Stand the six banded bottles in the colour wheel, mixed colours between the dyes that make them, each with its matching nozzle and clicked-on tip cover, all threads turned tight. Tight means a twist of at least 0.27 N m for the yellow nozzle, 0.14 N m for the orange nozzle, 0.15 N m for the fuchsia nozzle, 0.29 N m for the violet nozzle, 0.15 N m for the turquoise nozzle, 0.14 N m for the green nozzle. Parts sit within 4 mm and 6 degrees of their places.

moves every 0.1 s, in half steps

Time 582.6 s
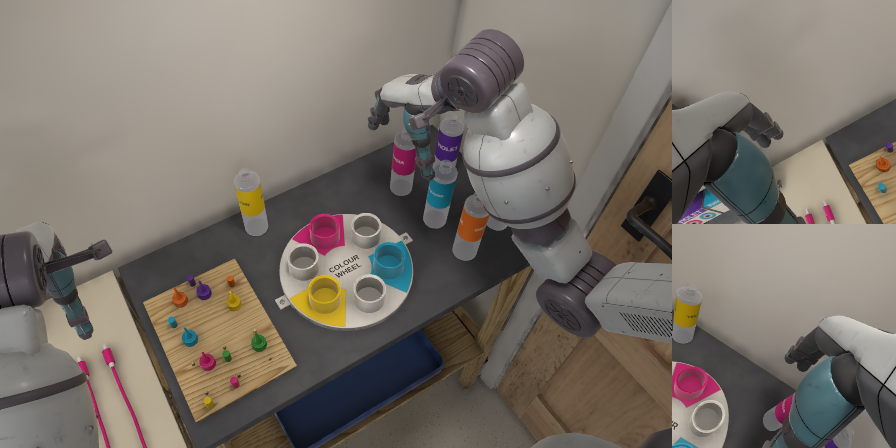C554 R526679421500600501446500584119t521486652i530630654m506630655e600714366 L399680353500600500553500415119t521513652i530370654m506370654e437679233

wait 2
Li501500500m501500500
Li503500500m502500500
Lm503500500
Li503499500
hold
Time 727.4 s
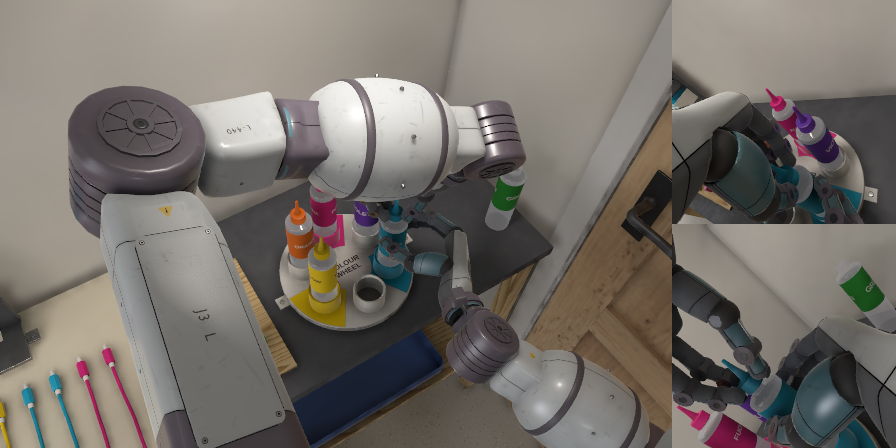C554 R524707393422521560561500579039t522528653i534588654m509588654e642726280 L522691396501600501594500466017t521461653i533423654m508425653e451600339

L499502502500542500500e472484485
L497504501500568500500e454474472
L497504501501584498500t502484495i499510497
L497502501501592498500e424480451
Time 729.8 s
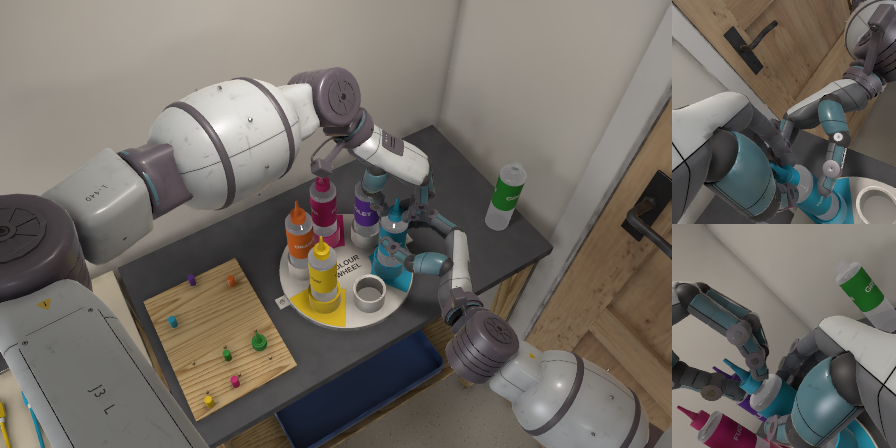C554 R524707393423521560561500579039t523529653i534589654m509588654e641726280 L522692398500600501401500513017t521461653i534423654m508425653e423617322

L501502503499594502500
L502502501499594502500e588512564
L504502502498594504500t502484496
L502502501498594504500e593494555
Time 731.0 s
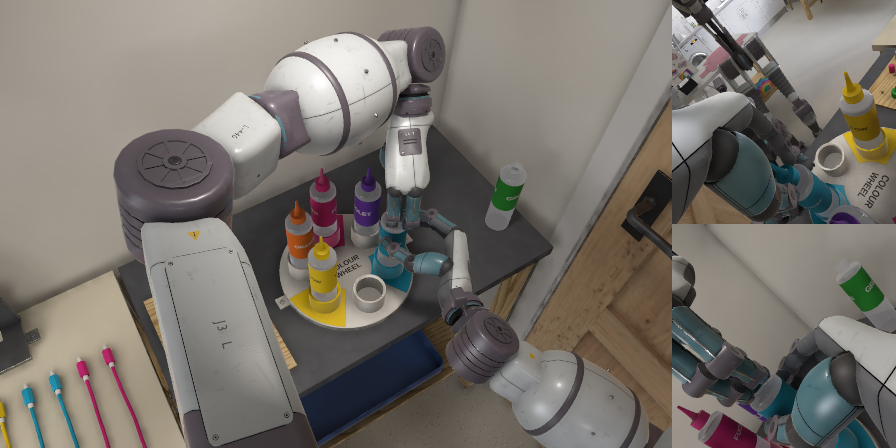C554 R524707393423521560561500579039t523529653i534589654m509588654e641726280 L523692397500600500493500600020t522462653i534421654m508424654e456617343

Lm500499500
L499500502t500504500i500496500m500495500
Lt500507500i499493500m500491500
Lt500506500i499493500m500491500
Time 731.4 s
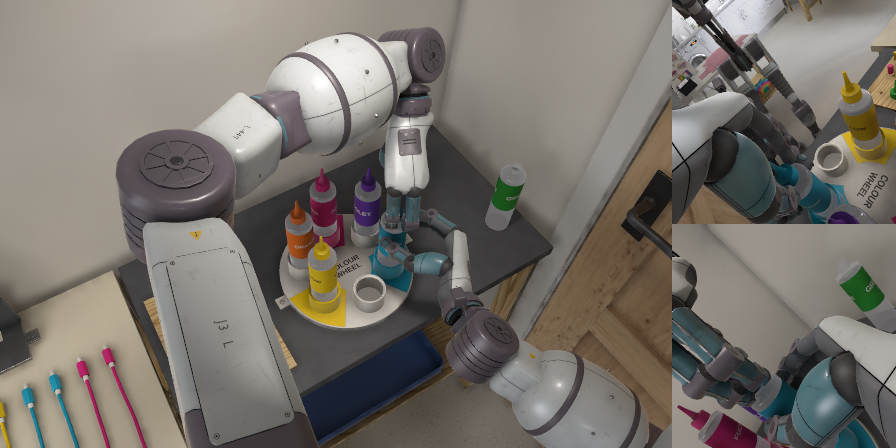C554 R524707393422521560561500579039t523529653i534589654m509588654e641726280 L523692398500600500493500600028t521466653i534417654m508419654e456617343

Li500497500m501496501
Li500501500
hold
hold
L500500500500480500500
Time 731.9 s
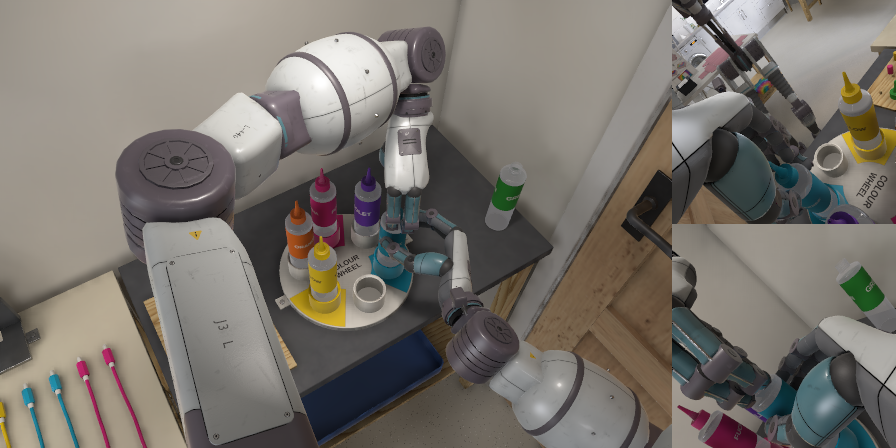C554 R524707393422521560561500579039t522529653i534589654m509588654e641726280 L523692398500600500493500600034t521469653i534414654m509415655e456617343

L498500499500456500500
L496502498500430500500e447506476
L496502498500414500500
L497500496500406500500e418502457
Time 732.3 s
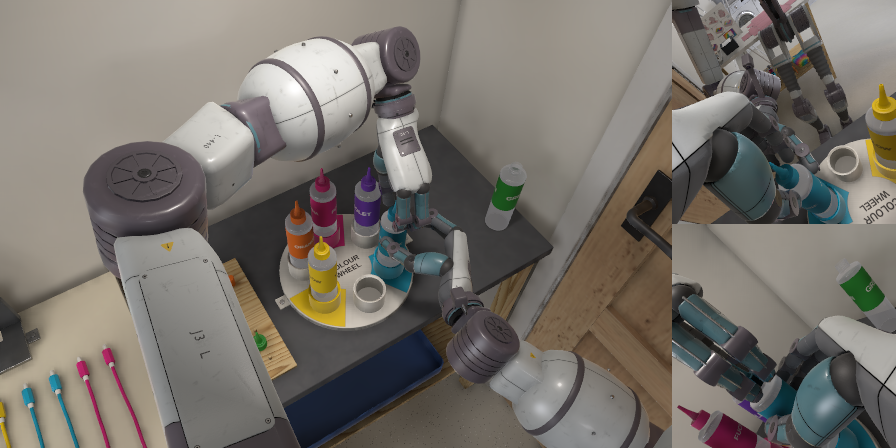C554 R524707393422521560561500579039t522529653i534589654m509588654e642726280 L523692397499600501453499588034t521469653i534415654m509415655e447618338

L498502495498404499500
L499500497499404497500e412494445
L501498498499404497500
L501498498501404498500e419476440
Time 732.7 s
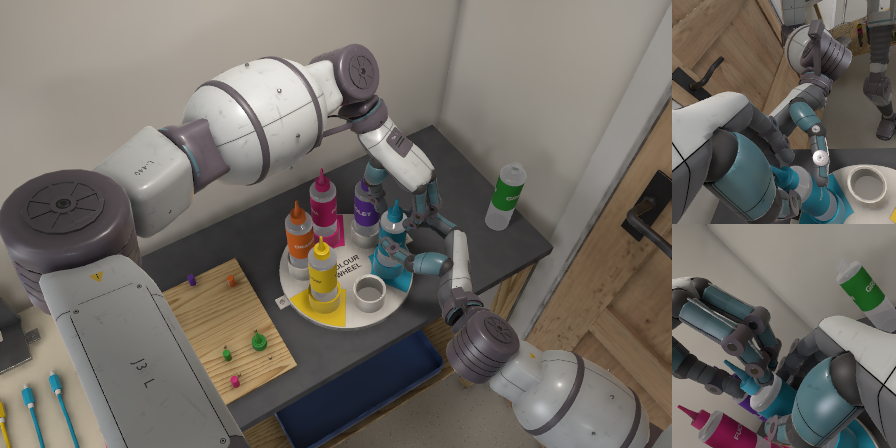C554 R524707393422521560561500579039t522529653i534589654m509588654e642726280 L523692397498600499408498540034t521469653i534415654m509415655e430617328

L499500497501404498500
L501500498502410496500e440454447
L501498498502416496500
L503498499501426498500e477430471
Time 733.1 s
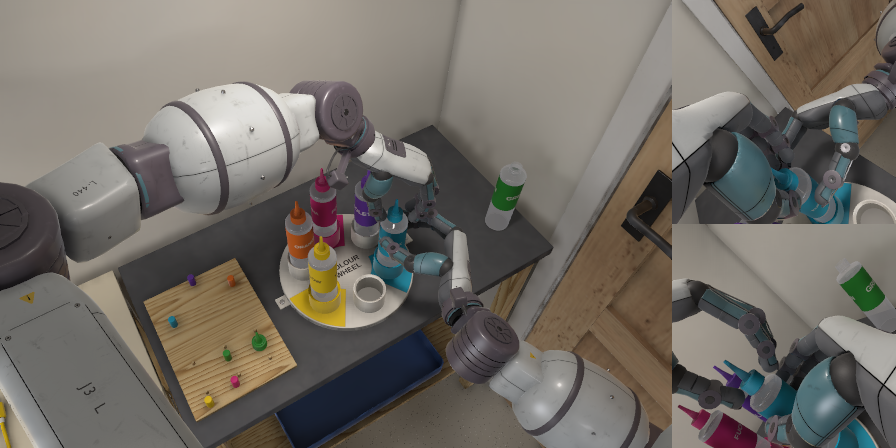C554 R524707393422521560561500579039t522529653i534589654m509588654e642726280 L523692397499600499402499478034t521469653i534415654m509415655e419608319

L503502499501438498500
L503502499501448498500e507424492
L503500499501452498500
L501498498500454500500e520436502
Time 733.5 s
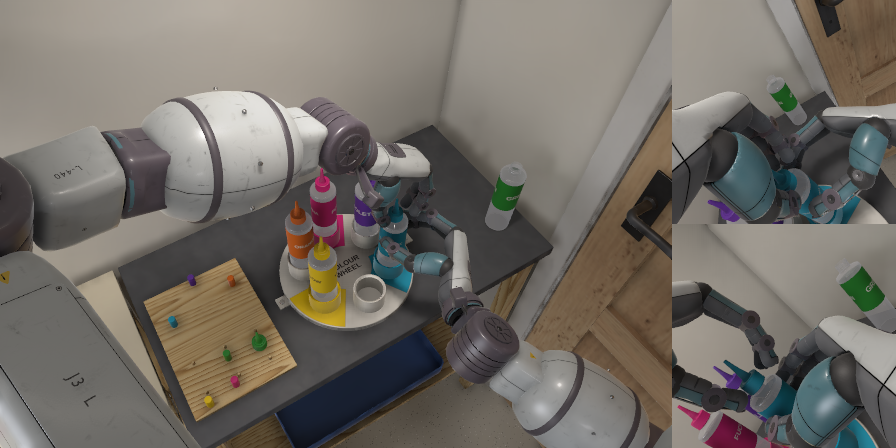C554 R524707393422521560561500579039t522529653i534589654m509588654e642726280 L523692397500600499419500442034t521469653i534415654m509415655e420593317

L502504496500454500500e505476498
L500502500500454500500e493510496
L499500502500452500500
L499502502499446502500
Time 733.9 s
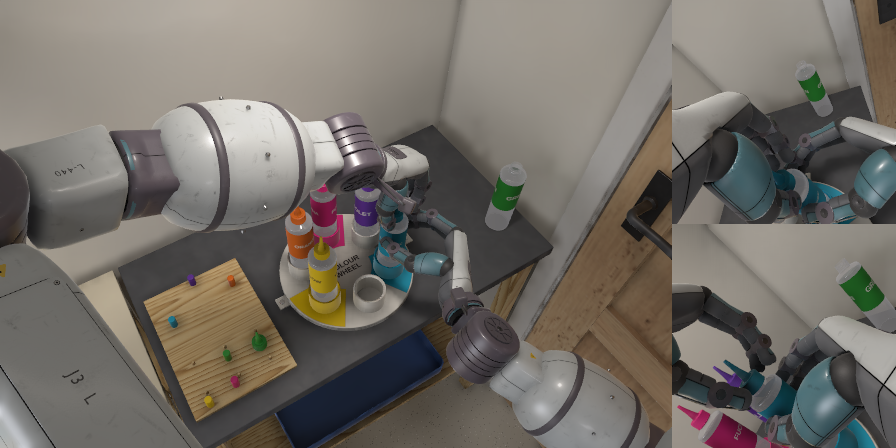C554 R524707393422521560561500579039t522529653i534589654m509588654e642726280 L523692396501600499441499419034t521469653i534415654m509415655e420592316

L501500503501436503500
L503498504502428501500
L501500503502418501500e528522532
L499502502499410502500
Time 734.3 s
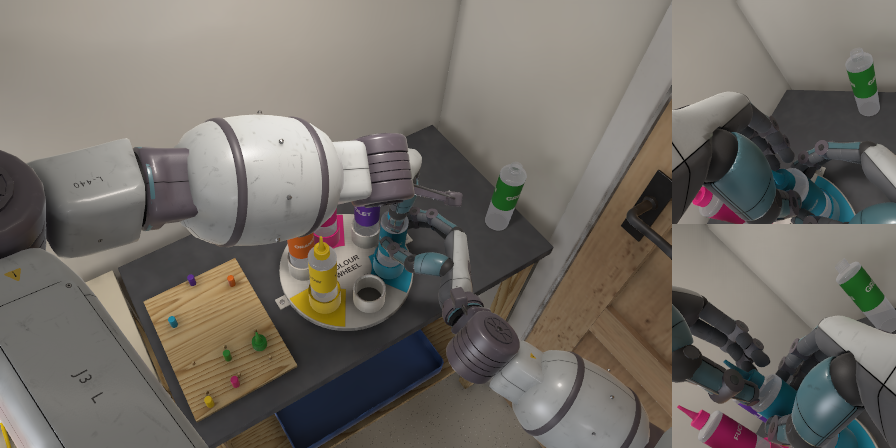C554 R524707393422521560561500579039t522529653i534589654m509588654e642726280 L523692397501600500486500401034t521469653i534415654m509415655e422597319

L501502503498406504500e565508556
L501500503498404504500e579502559
L501502503498404504500
Rt499523494 L499502502498404504500e583514557
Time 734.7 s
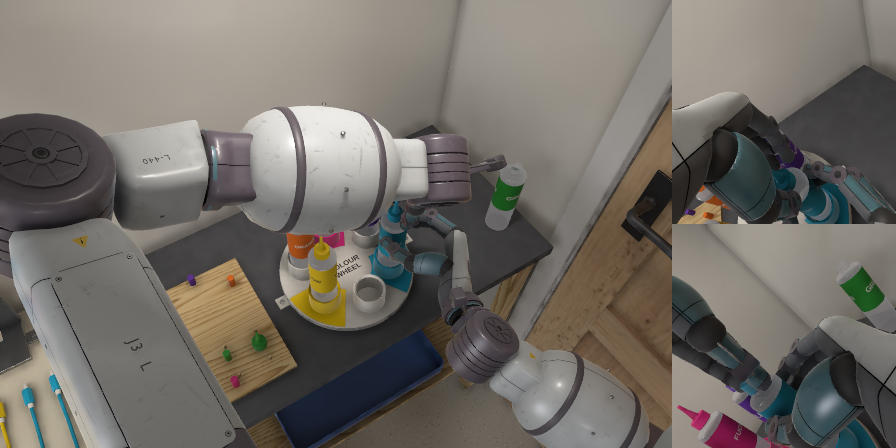C554 R524707393423521560561500579039t522529653i534589654m509588654e641726280 L523692397502600501550499414034t521469653i534415654m509415655e435599330

L498506499497404505500
L500502500497406505500t500498500i500501500m500502500e579524548
L500502500498422504500t500495500i500505500m500506500
L500500500496440503500t500492500i500508500m500509500
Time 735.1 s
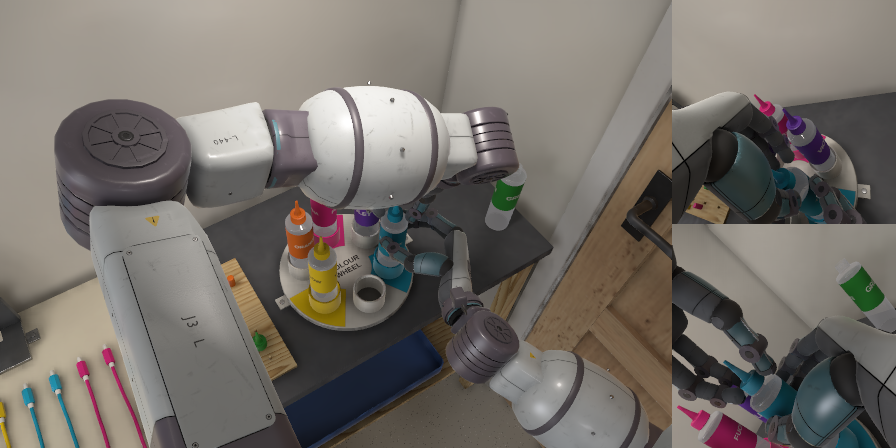C554 R524707393423521560561500579039t522529653i534589654m509588654e641726280 L523692398501600502591499460031t521467653i534416654m509417655e448603338

L498504499496466503500t500496500i500510500m500506500
Lt500496500i500505500m500506500
L500502500499498502500t500499500i500499500m500502499
L500502500500502500500t502485496i499504498m499508496
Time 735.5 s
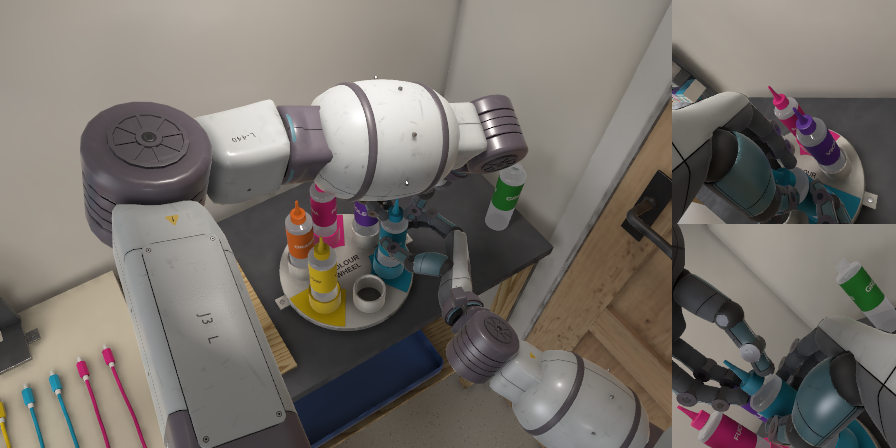C554 R524707393422521560561500579039t522529653i534589654m509588654e642726280 L522692398500600501597500474021t521464654i534424655m510422656e451606340

L501502498500520500500t504471490i498512496m499515493e489488494
L500500500500542500500t504464485i498516494m498518491
L500500500500568500500t503466486m499518492e454474475
L500500500501584498500t502467487m499518492
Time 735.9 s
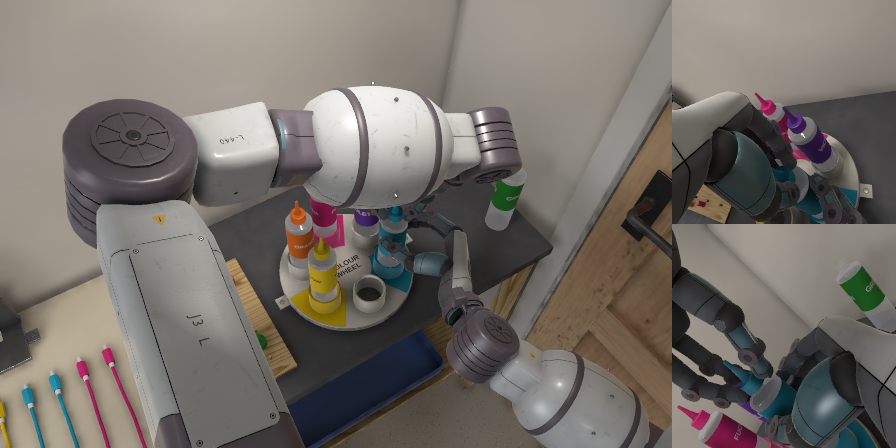C554 R524707393422520560561500579039t522529653i534589654m509588654e641726280 L523693397500600501590500456015t523460652i534426653m508423654e447603338

L499498497501594498500e428470453
L501498498499596497500t501469488
L500498500499596497500t501470488i497512496m499517493e422482443
L499500497500596496500t500472489i498511496m499516493
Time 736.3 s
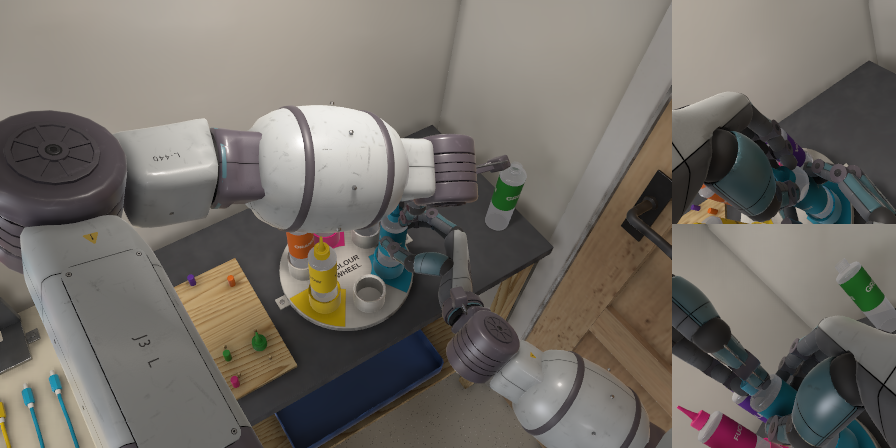C554 R525707393422521560561500579039t522529653i534589654m509588654e642726280 L523693397499600499538499407015t523460653i534426653m509423654e433598329

L499498497502596496500t500474490i498510497m499515494e424492440
L498498499502596496500t499475491e437488445
L500498500500588496500t499476491m500514494e455480457
L500498500500580496500t498477492i498510497e478460470
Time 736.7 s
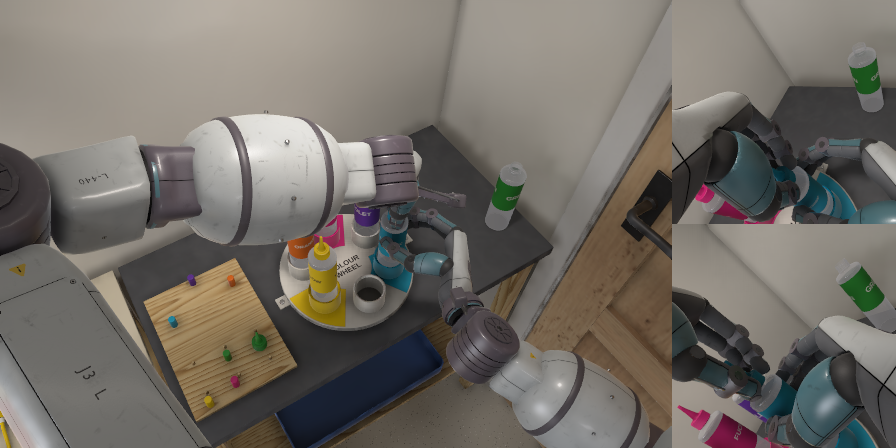C554 R524707393422521560561500579039t522529653i534589654m509588654e642726280 L522692396499600500474499403015t523460653i534426654m508423655e421595319

L500500500500570496500t498478493i498509497m500513495
L501498503500560496500
L499502502497550496500
L499498502499546497500t498479493i499508497
